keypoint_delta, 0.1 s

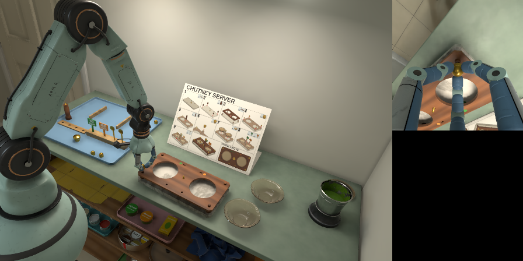R -154 751 835, 0 100 0, 23 0 97, 13, tips 0 -15 146, 13 7 146, -12 7 146. Base. Camera 831, 4 56 83, 100 -7 0

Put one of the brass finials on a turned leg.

R499506500503500513497500487t500510495i487491492m512493493 B500500500
